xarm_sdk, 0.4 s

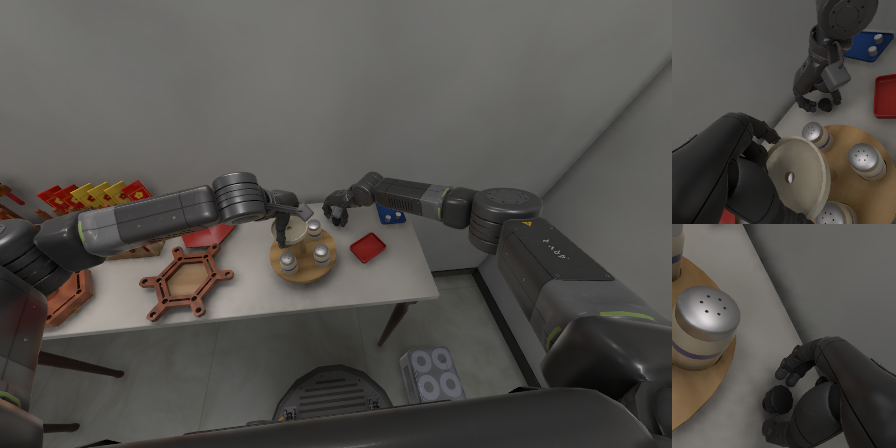R 599 -62 31, 0 0 -100, 77 64 0, 44, tips 14 17 125, 24 76 125, 6 76 126, -10 40 66, -21 39 59. L 458 70 184, 0 0 -100, -94 33 0, 62, tips 15 6 124, 15 -97 125, 7 -45 62, -10 -42 56, -22 -42 51. Base. Head -6 50. Camera 75 -8 653, 63 -6 -78, -10 -99 0
right.set_servo_cartesian([599.4, -62.0, 30.8, 179.9, -0.2, 129.6])
right.set_gripper_position(393)
right.move_thumb(14.3, 16.9, 124.9)
right.move_index(23.9, 76.1, 125.3)
right.move_middle(6.3, 76.3, 125.5)
right.move_ring(-9.9, 40.4, 65.7)
right.move_little(-21.1, 38.7, 59.3)
left.set_servo_cartesian([457.9, 69.8, 183.5, -179.8, 0.1, -109.2])
left.set_gripper_position(548)
left.move_thumb(15.2, 6.0, 124.3)
left.move_index(15.1, -96.7, 125.4)
left.move_middle(6.7, -45.2, 62.5)
left.move_ring(-10.4, -41.9, 56.3)
left.move_little(-22.1, -42.2, 51.0)
base.move(0.0, 0.0, 0.0)
head.move(-5.7, 50.2)

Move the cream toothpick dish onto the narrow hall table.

right.set_servo_cartesian([586.2, -50.4, 88.8, 179.9, -0.2, 123.9])
right.set_gripper_position(282)
right.move_thumb(15.4, 24.6, 123.9)
right.move_index(23.4, 72.4, 125.3)
right.move_middle(6.2, 72.6, 124.9)
right.move_ring(-10.0, 40.5, 64.7)
right.move_little(-20.8, 38.6, 59.2)
left.set_servo_cartesian([474.9, 150.9, 173.6, -179.8, 0.1, -107.9])
left.set_gripper_position(413)
left.move_thumb(15.3, -9.5, 126.4)
left.move_index(16.0, -80.0, 126.3)
left.move_middle(6.7, -44.4, 63.0)
left.move_ring(-10.6, -42.1, 56.2)
left.move_little(-21.7, -42.2, 50.8)
head.move(-5.7, 50.1)
